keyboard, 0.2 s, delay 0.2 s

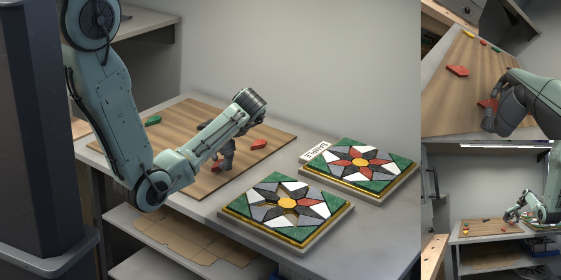R 31 792 1343, 0 100 0, -40 0 92, 14, tips 23 32 129, 24 78 131, 8 52 81, -13 49 72. Base. Camera 821, 0 47 88, 100 -1 0

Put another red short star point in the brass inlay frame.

> d13 r16 s23 e5 x14 middle 0 1 -1 ring 0 1 -2
